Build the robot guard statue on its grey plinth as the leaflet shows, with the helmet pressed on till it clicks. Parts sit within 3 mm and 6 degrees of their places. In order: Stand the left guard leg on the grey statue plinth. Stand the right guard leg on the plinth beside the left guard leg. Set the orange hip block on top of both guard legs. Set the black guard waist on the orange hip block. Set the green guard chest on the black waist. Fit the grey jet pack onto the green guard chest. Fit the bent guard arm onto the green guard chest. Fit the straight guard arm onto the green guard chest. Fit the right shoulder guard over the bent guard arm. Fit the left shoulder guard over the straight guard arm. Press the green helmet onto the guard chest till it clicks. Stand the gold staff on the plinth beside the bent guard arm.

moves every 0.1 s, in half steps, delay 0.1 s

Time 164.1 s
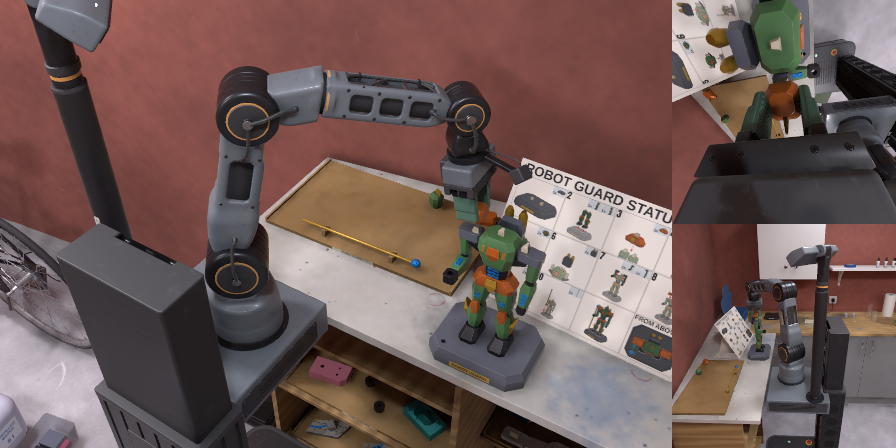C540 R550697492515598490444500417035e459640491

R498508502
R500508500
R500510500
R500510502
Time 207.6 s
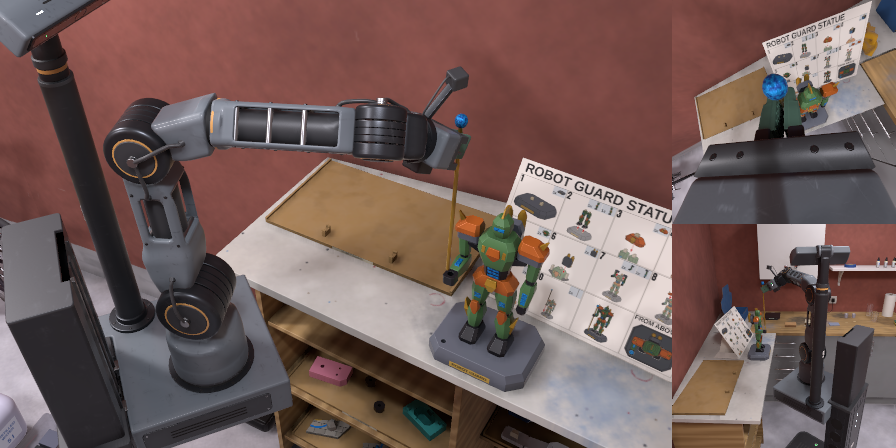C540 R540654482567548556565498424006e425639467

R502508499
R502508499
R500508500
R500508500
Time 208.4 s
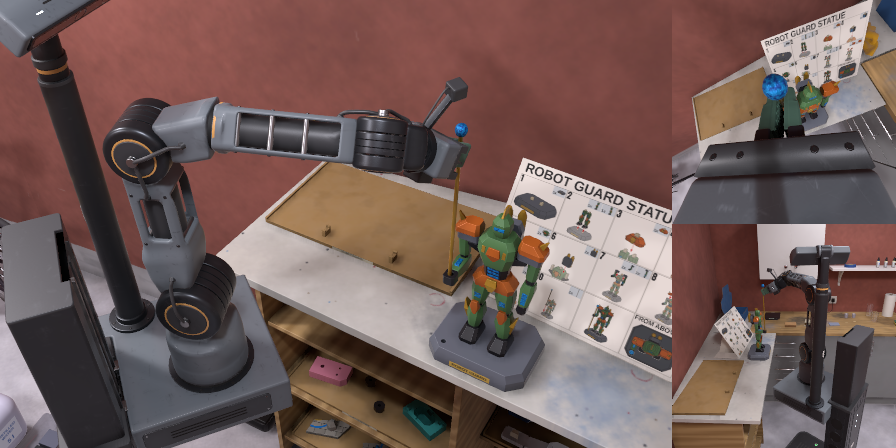C540 R541658482567548556565498424006e424639467

hold
hold
R500506500
R500514500
R500526500
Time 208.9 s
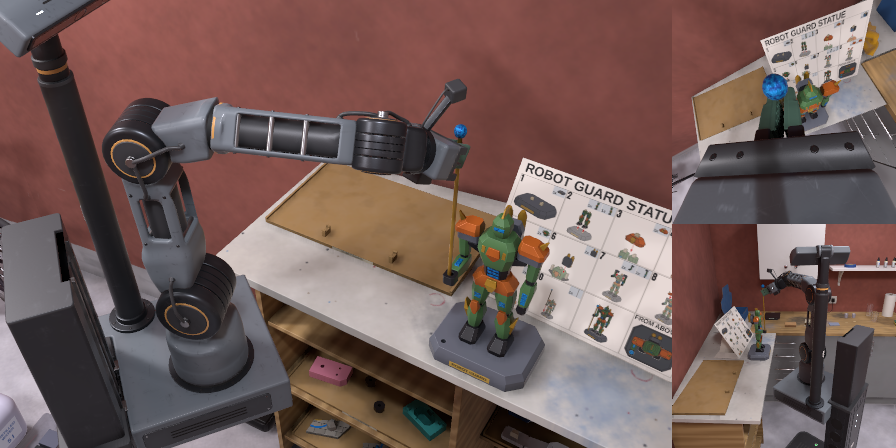C540 R541659482567548556565498424006e424639467

R500538500
R498554501
R498564501
R500568500
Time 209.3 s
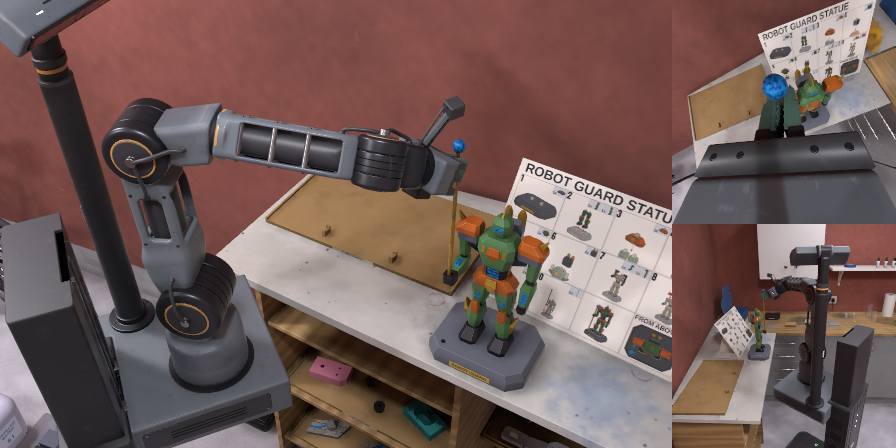C540 R540669482567548556565498424006e424639467

R500572500
R500572500
R498570501
R500566500
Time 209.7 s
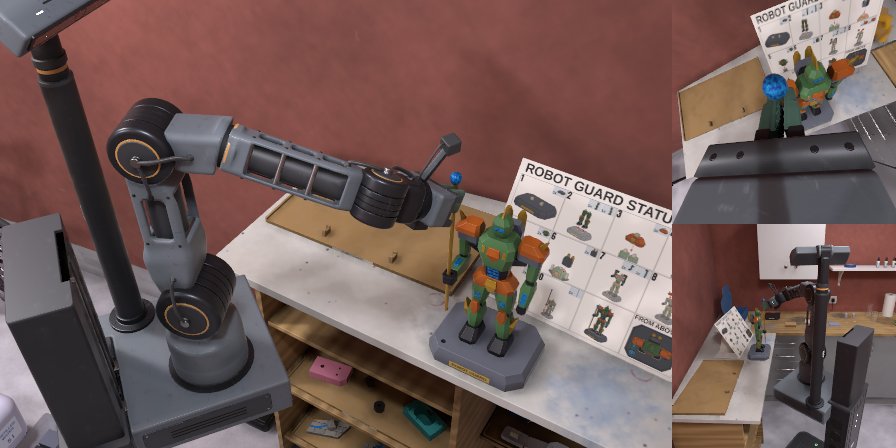C540 R541685482567548556565498424006e427639467

R500560500
R500552500
R500540500
R500526500
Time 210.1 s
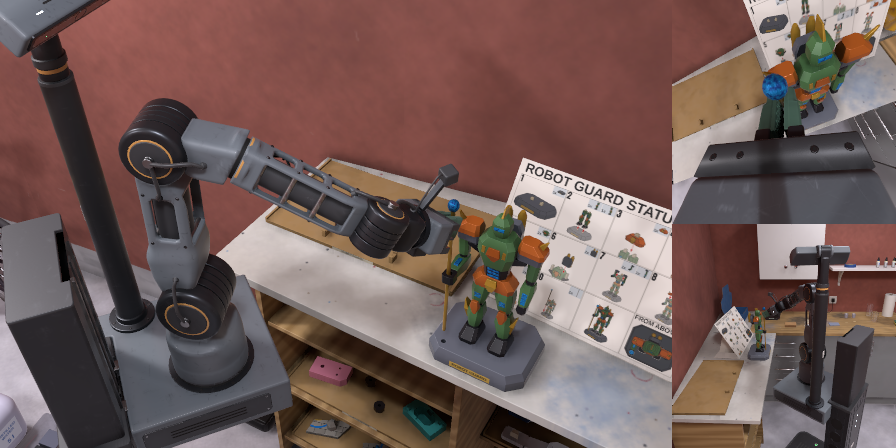C540 R541697482567548556565498424006e432639466

R500514500
R500506500
hold
R500500500502500499500
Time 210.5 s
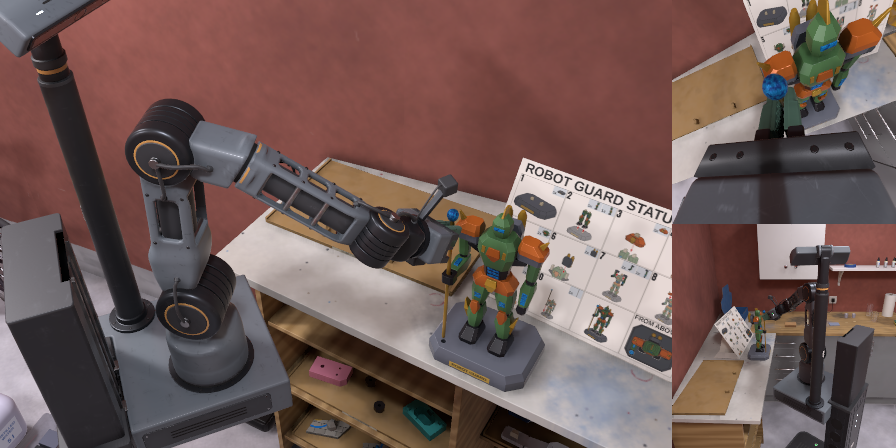C540 R541700482567549556565498424006e433639466

hold
hold
hold
R498502501
R498506501
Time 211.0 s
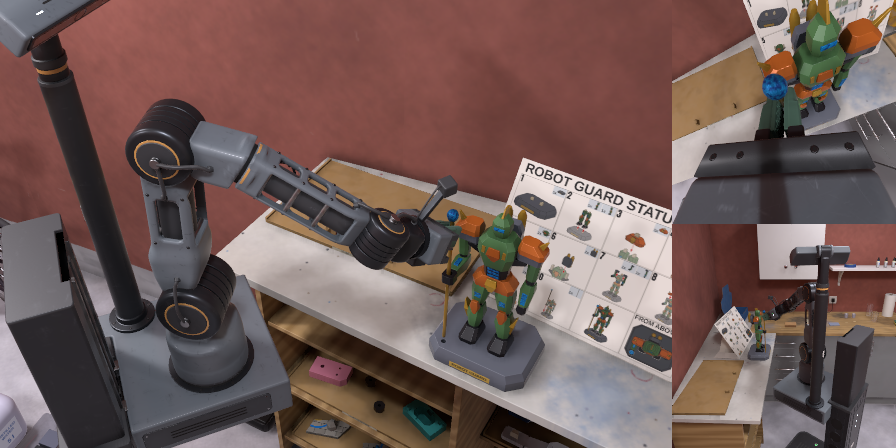C540 R541700482567548556565499424006e433639466

R497506499
R497506499
R498508501
R500510500
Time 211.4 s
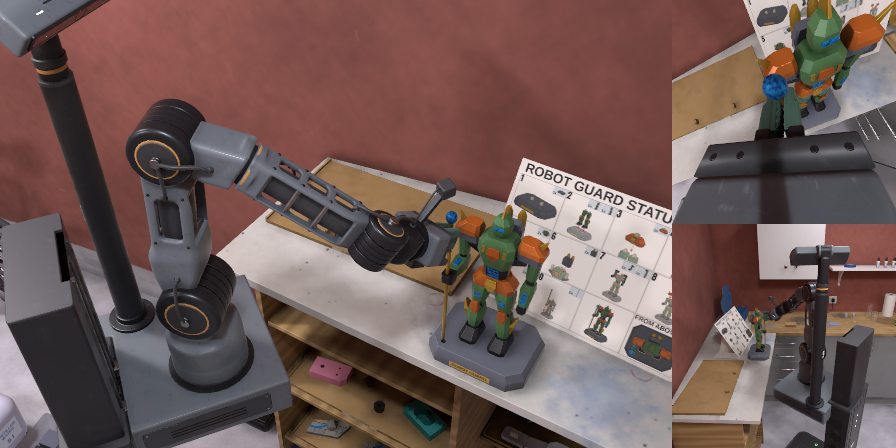C540 R540702482567548557565498424006e433639466

R500510500
R500510500
R502514499
R500500500 B500500500
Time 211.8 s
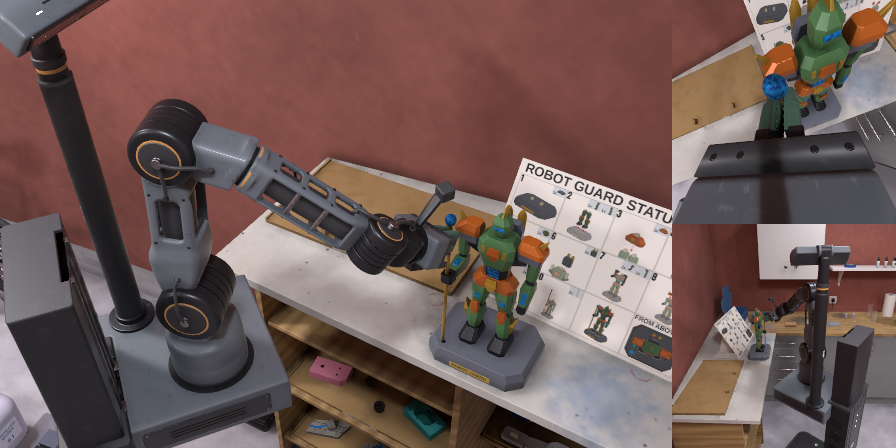C540 R540703482567547557565498424006e434639466

R501500502
hold
hold
hold
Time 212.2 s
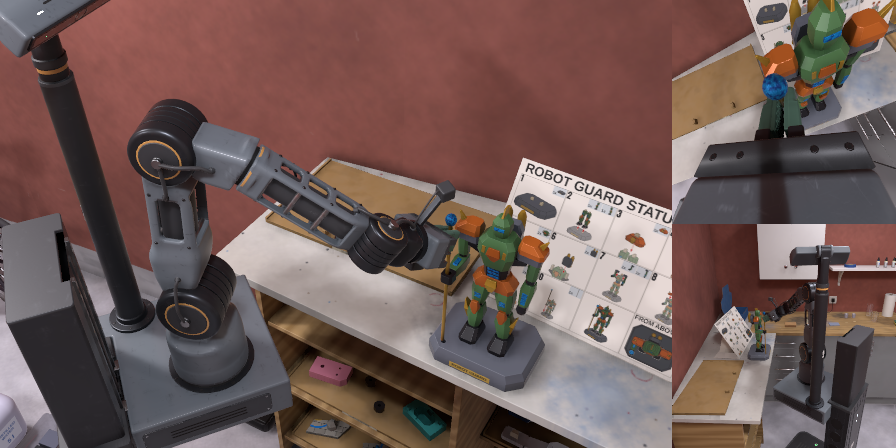C540 R540703482567548556565498424006e433639466

hold
R498498501
R498494501
R501492497
R505496496
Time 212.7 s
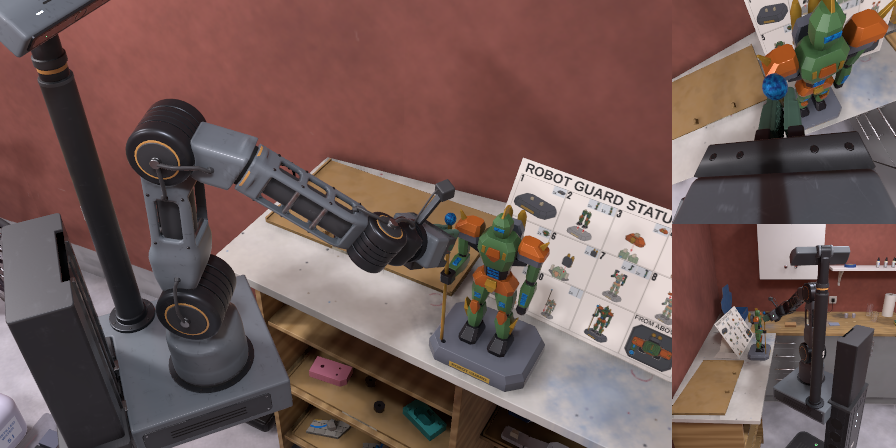C540 R540702482567548557565498424006e433639466

R505504496
R501508497
R499510498
R500510500
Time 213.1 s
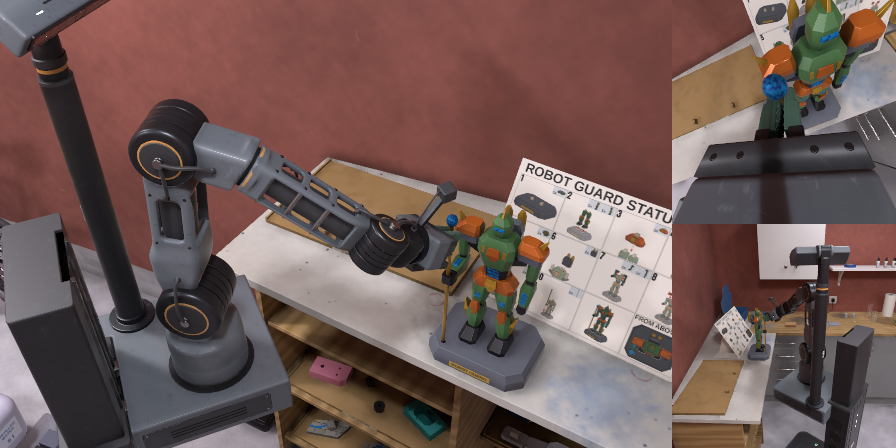C540 R541703481567548557565499424006e434639466

R500510500
R500510500
R502510499
R502512499
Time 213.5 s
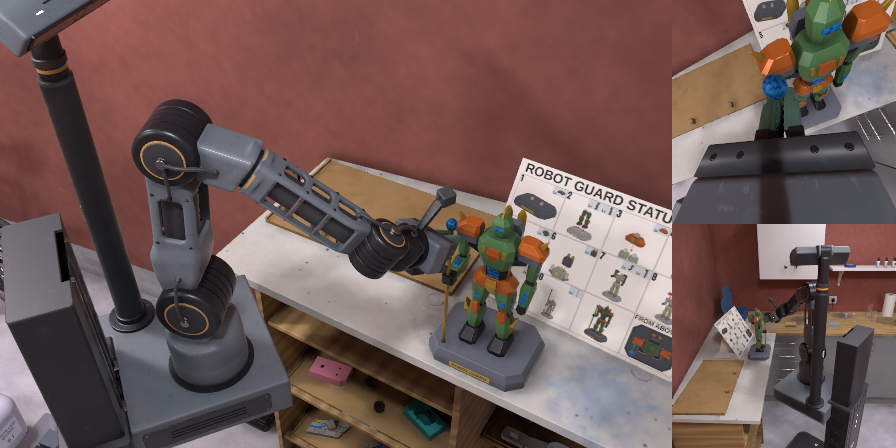C540 R541705481567548557565499424006e436639466

R502512499
R502510499
R502510499501500502500
R502510499
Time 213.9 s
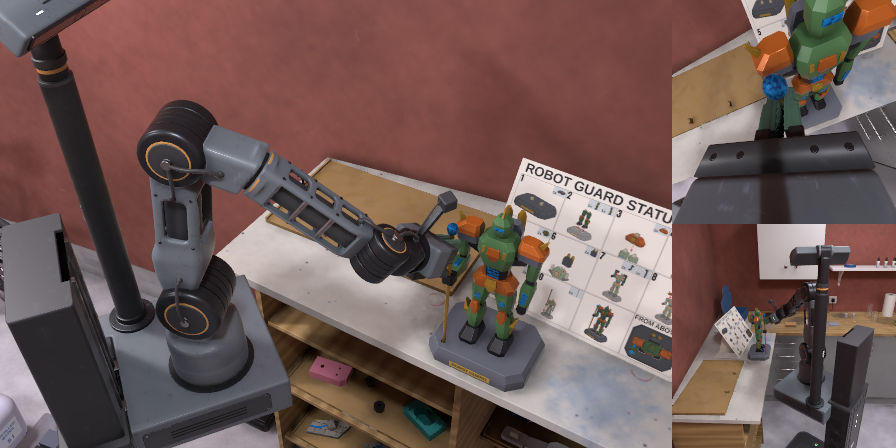C540 R541708481567548557565499424006e437639465

R500508500
hold
hold
hold
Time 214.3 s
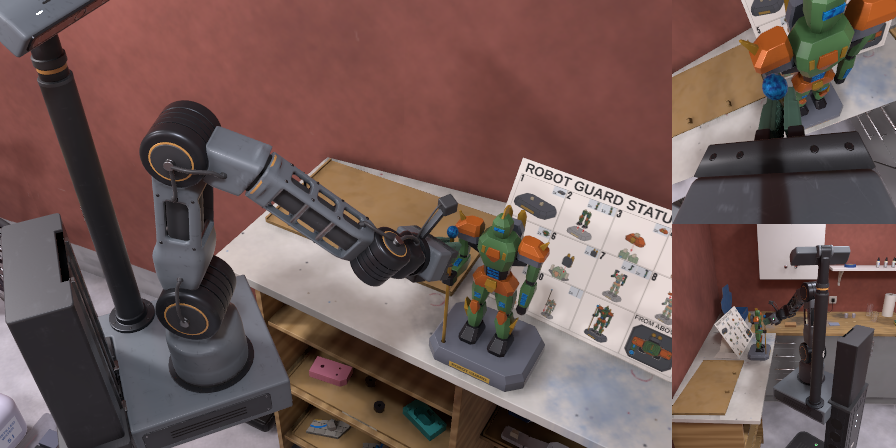C540 R541709481567548557565499424006e438639465

R500502500500500500517
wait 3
R502500499
hold
hold
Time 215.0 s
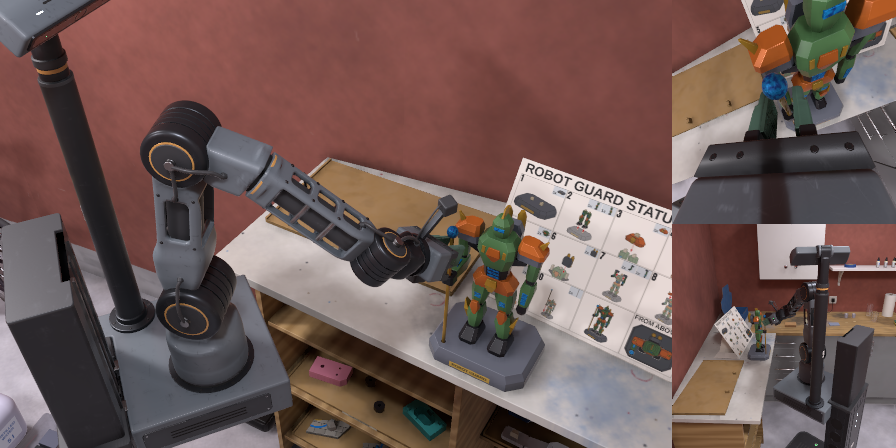C540 R541709481567548557565499424023e438640465

hold
hold
hold
R497494493499502498500
R494488485499504498500
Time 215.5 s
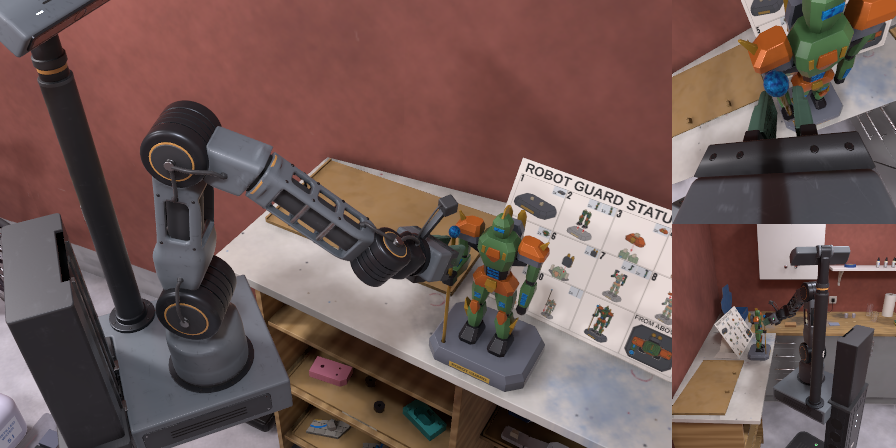C540 R541708480567548556565499424023e437639465

R491480473500508496500
R490474465499510492500
R486476467498508494500
R481482471498506496500
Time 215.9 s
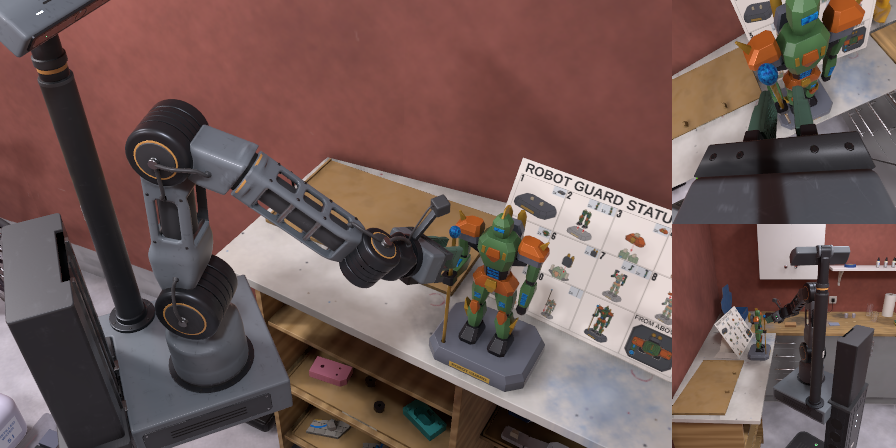C540 R538704474572546552560496420023e431639466

R470492476499500498500
R455500480501494502540
R439504478500490504540
R428504474500488506540
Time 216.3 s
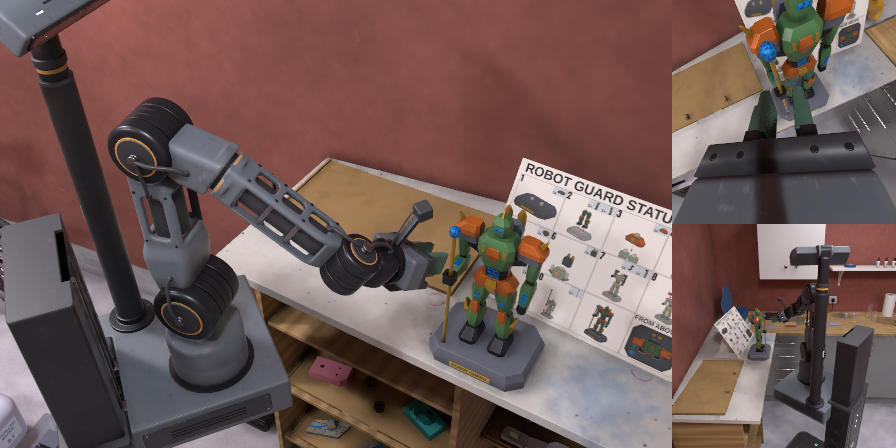C540 R529703469571546554562496422028e425639469

R433506476502490506540
R446506479502494506540
R466504482502498504540
R483500485501502502539
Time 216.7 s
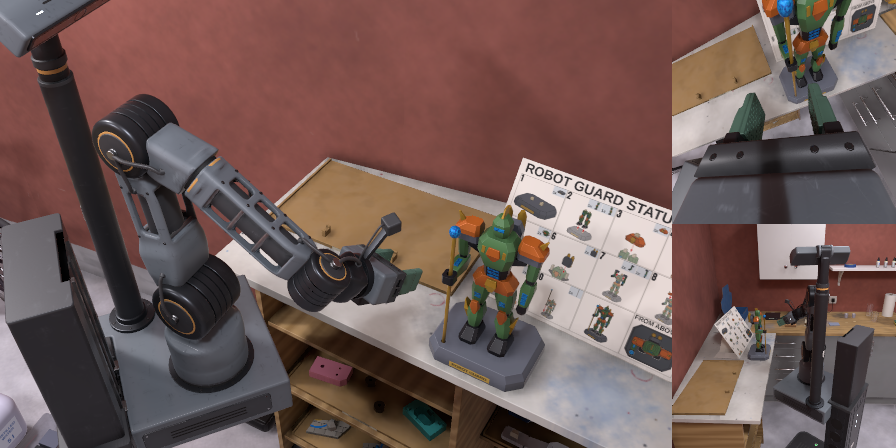C540 R517704464567548557566499424064e420640473

R494502492
hold
R500500500
hold
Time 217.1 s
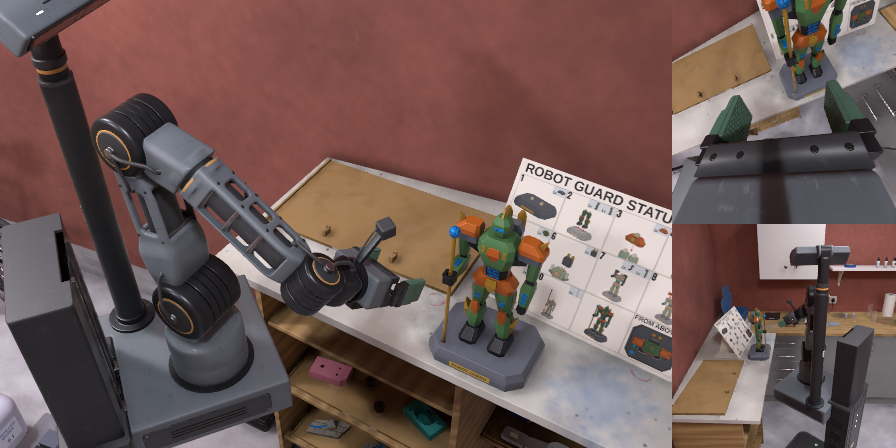C540 R516704463567548557565499424094e419640473

hold
hold
hold
hold
